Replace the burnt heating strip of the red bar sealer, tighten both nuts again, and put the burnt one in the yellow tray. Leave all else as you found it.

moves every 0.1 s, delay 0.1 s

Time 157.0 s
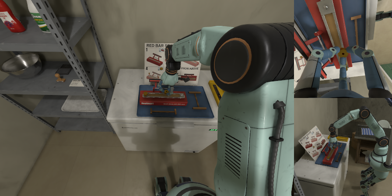C552 R535633366499600500440499420021t500482646i516509646m483510646e547527291 E500552

R544500506500474499500
R536501505500478499500
R526501504500484499500
R517500502500490499500
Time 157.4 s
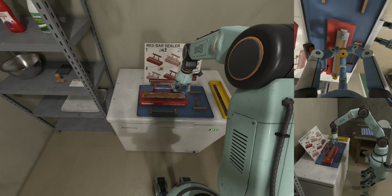C552 R553633369500600500472500404021t500482646i516509646m483510646e553528293 E500552

R508499501500495500500
hold
R500500500
hold
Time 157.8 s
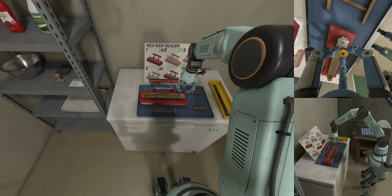C552 R556633369500600500479499402021t500482646i516509646m483510646e554528293 E500552

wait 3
R501506501
R502512501
R503515501
R502514501
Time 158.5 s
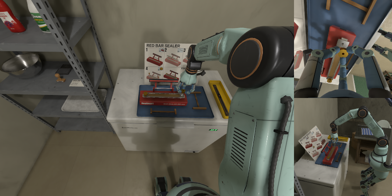C552 R557636369500600499479499402021t500482646i516509646m483510646e555530295 E500552

R501512501
R501510501
R500509500
R500508500501501500500
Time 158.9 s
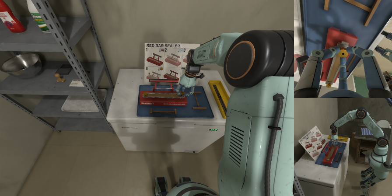C552 R557641370500600499479499402021t500482646i516509646m483510646e555532297 E500552

R500504500501505500500
R500501500500512500500
R500501500500524500500
R500501500500535500500
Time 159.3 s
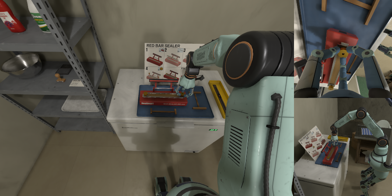C552 R557643370500600500466500406021t500482646i516509646m483510646e555532297 E500552

R500501500500545500500
R500501500499551501500
R500501500500553501500
R500501500500553500500i489496495m510493495
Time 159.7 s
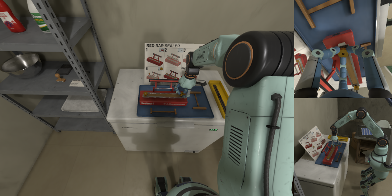C552 R557643370500600500414500449021t500482646i517509646m483510646e555532297 E500552

R500501500500553500500
R500501501500554501500
R500501501500554501500
R500501501500553501500
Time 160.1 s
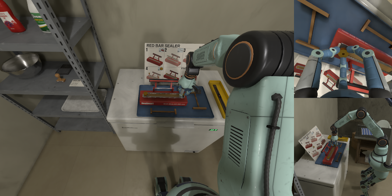C552 R557643370500600500404500526021t500483646i517509646m483510646e555532297 E500552

R500501501500554501500
R500501501500554501500
R500501501500553500500
R500501502499553500500i488497495
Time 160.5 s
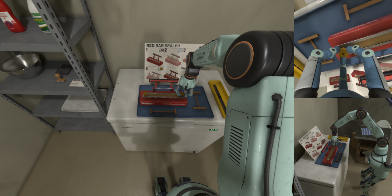C552 R557643370500600500453500588021t500482646i517509646m484510646e555532297 E500552

R501501502500553501500
R501501501500554501500
R501501501500553500500
R501501501500554500500
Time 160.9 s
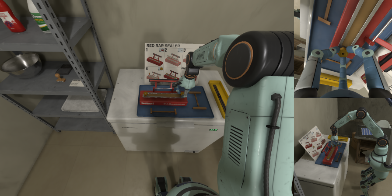C552 R557643370500600500530500595021t500482646i517509646m484510646e555532297 E500552

R501501501500554500500
R502501501500554501500
R502501501500553501500
R501501500500553500500
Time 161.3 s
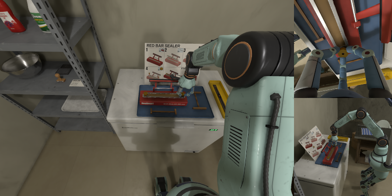C552 R557643370499600500589501545021t500482646i516509646m483509646e555532297 E500552

R501501500500554500500
R501501500500554500500
R501500500500553500500
R501500500500554500500
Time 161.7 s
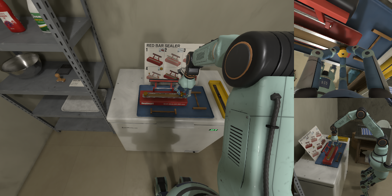C552 R557643370500600500594500467021t500482646i516509646m483509646e555532297 E500552

R501501500500553500500
R501501500500552501500
R501500500500547501500
R501500500500539500500
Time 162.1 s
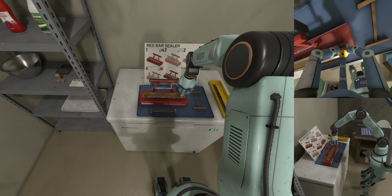C552 R557643370499600500543500410021t500482646i516509646m483510646e555532297 E500552

R500501500500523500500
R500500500500508500500t500507497i492498497m509494496
Rt500506498i493499498m507495497
hold
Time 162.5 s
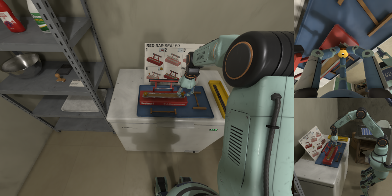C552 R557643370500600500515500401021t500482646i516510646m482510646e555532297 E500552

R500501500t500504498i495499498m506496497
R500501500500498500500t500501499i498499499m502499499
R500501500500494500500t500499500i501500500m499500500
R500500500500485500500t500497500i503501500m497501500
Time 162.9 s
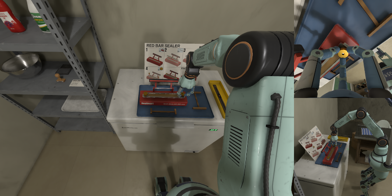C552 R557643370500600500519500402023t500481646i516510646m481510646e555532297 E500552

R500500500500474500500t500496500i504502500m497502500
R500500500500461499500
R500500499500451499500t500497500m500501500
R500500500500446500500i502501500m500501500
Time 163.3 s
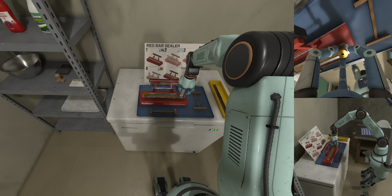C552 R557643370500600500568500427031t500477646i520512646m479512646e555532297 E500552

R500500500500446500500t500498500
R500500500500446500500
R500500500500446500500
R500500500500446499500
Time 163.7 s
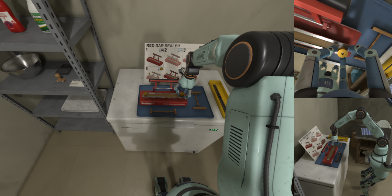C552 R557643370500600500600500501033t500475646i521513646m479512646e555532297 E500552

R500500500500446499500
R500499500500446500500
R500499500500446500500
R500500500500446500500
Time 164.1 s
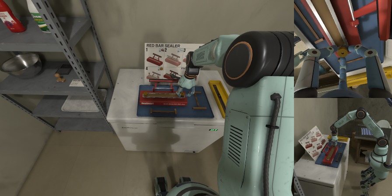C552 R557643370500600500568500573033t500475646i521513646m479512646e555532297 E500552

R500500500500446500500
R500500500500446500500
R500500500500446499500
R500500500500445499500
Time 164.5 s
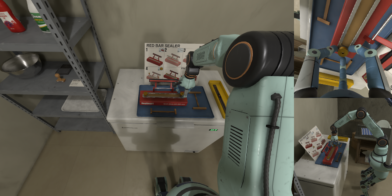C552 R557643370500600500492500600033t500475646i521513646m479512646e555532297 E500552

R500500500500446500500
R500500500500446500500
R500500500500446500500
R500500500500446500500
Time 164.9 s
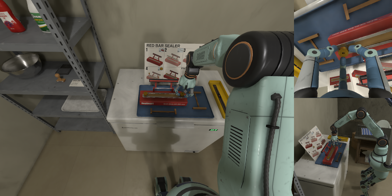C552 R557643370500600500422500562033t500475646i521513646m479512646e555532297 E500552

R500500500500446499500
R500500500501445499500
R500500500501446500500
R500500500500446500500
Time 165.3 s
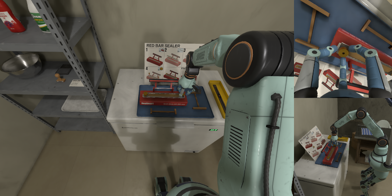C552 R557643370500600500401500485033t500475646i521513646m479512646e555532297 E500552

R500500500500446499500
R500500500500446499500
R500500500500447499500
R500500500500452500500
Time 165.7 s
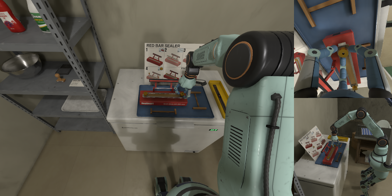C552 R557643370500600500443500418033t500475646i521513646m479512646e555532297 E500552

R500500500500460500500
R500500500500476500500
hold
hold
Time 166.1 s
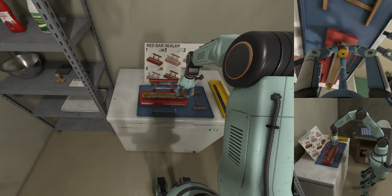C552 R557643370500600500479500402033t500475646i521513646m479512646e555532297 E500552

hold
R500500500500501500500t500504500i497497500m503498500
R500500500500502500500
R500500500500504500500t500504500i496498500m503498500
R500500500500507500500t500504500i496498500m504498500
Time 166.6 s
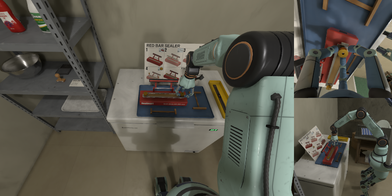C552 R557643370500600500476500403027t500479646i519511646m481511646e555532297 E500552

R500500500500517500500t500504500i496498500m499500500
R500500500500528500500t500505500i496498500
R500500500500540500500t500502499i496498498m504497498
R500501500500550500500t500505497i493497496m508496497
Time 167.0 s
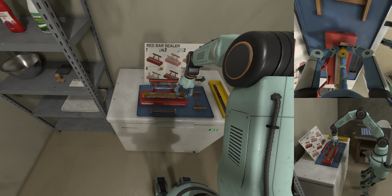C552 R557643370500600500446500416024t500481647i517509647m481511646e555532297 E500552

R499500500500553500500t500505497i491497496m509495497
R499500500500553501500t500505497i489498495m509494496
R499500500500553501500t500506497i488498495m509494496
R500500501500554500500t500507497i486498494m510493495
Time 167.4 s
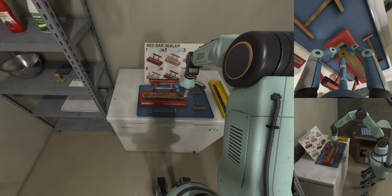C552 R557643370500600500402500480021t500482646i517507646m483510646e555532297 E500552

R500500501500554500500t500508497
R499499501500553501500
R500499501500554501500i486498494
R500500502500554500500
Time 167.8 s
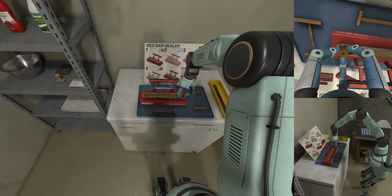C552 R557643369500600500418500557021t500482646i517507646m483510646e555532297 E500552

R500500502500554500500
R500499502500554501500
R501500502501554501500
R501500502501554500500
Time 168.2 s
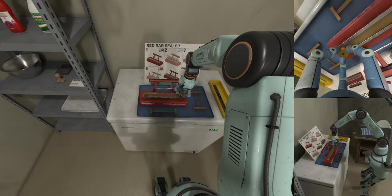C552 R557643370500600500486500599021t500482646i517507646m483509646e555532297 E500552

R501499502500554500500
R501500502500553501500
R502500501500554501500i486499494
R502499501500554500500
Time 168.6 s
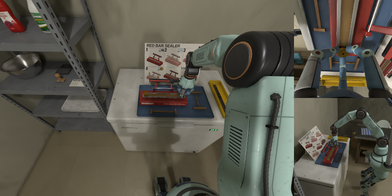C552 R557643370500600500562500578021t500482646i517507646m483509646e555532297 E500552

R502500501500554500500
R502500500501554500500
R502500500500554500500
R502500500500554501500
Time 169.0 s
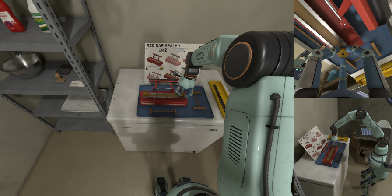C552 R557643370500600500600500508021t500482646i516508646m482509646e555532297 E500552

R502500500500553501500
R501499499500554500500
R501500499500554500500
R501500499500553500500
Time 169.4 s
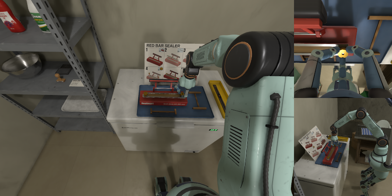C552 R557643370500600500574500432021t500482646i516508646m482509646e555532297 E500552

R501499499500547500500
R500500499500540500500
R500500499500523500500
R500499499500508500500
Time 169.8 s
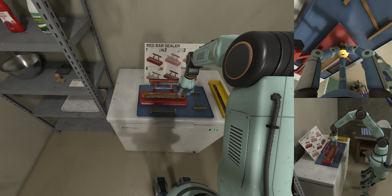C552 R557643370500600500518500402021t500482646i516508646m482509646e555532297 E500552

Rt501508496m512495494
hold
Rt500506497i490498496m509496496
R500499499500497500500t500502499i497500499m503498499
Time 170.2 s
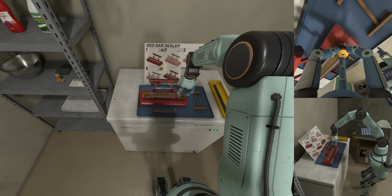C552 R557643370500600500514500401021t500482646i516508646m482509646e555532297 E500552

R500499499500493500500t500499500i501501500m499500500
R500500500500484500500t500497500i503502500m497502500
R499500500500474500500t500496500i504502500m497503500
R500500500500461499500
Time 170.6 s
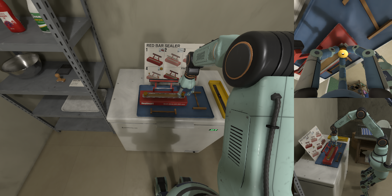C552 R557643370500600500537500407027t500479646i518510646m479510646e555532297 E500552

R500500500500451499500t500497500i502501500m500501500
R500500500500446500500i501501500
R500500500500445500500i501502500m500501500
R500500500500445499500t500499500
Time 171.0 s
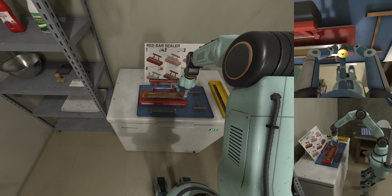C552 R557643370500600500592500460032t500476646i521511646m479512646e555532297 E500552

R500500500500446499500
R500500500500446500500
R500500500500446500500
R500500500500446499500
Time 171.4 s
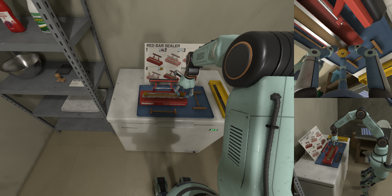C552 R557643370500600500592500540033t500475646i521512646m478512646e555532297 E500552

R500500500500446499500
R500500500500446500500
R500500500500445500500
R500500500500445500500
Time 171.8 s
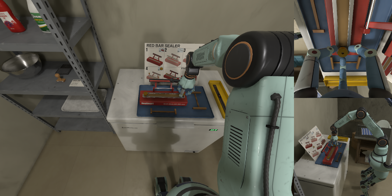C552 R557643370500600500532500595033t500475646i521512646m478512646e555532297 E500552

R500500500500446499500
R500500500500446499500
R500500500500445499500
R500500500500446500500
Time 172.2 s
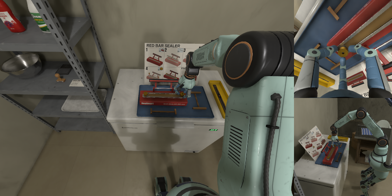C552 R557643370500600500452500588033t500475646i521512646m478512646e555532297 E500552

R500500500500446500500
R500500500500446499500
R500500500500445499500
R500500500500445499500
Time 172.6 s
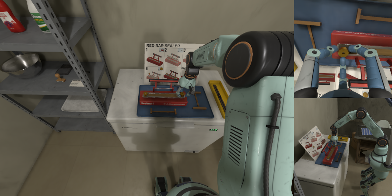C552 R557643370500600500403500525033t500475646i521512646m478512646e555532297 E500552

R500500500500446499500
R500500500500446500500
R500500500500446500500
R500500500500446499500
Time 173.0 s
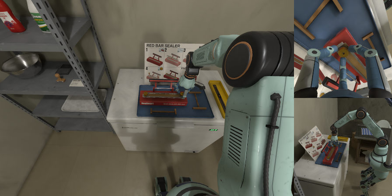C552 R557643370500600500416500446033t500475646i521512646m478512646e555532297 E500552

R500500500500446499500
R500500500500452500500
R500500500500461500500
R500500500500477500500
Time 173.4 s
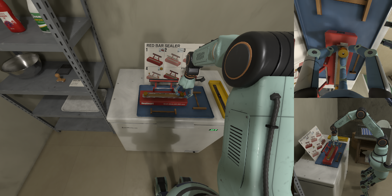C552 R557643370500600500472500404033t500475646i521512646m478512646e555532297 E500552

R500500500500492500500
hold
hold
R500500500500501500500t500504500i497498500m504498500
R500500500500502500500
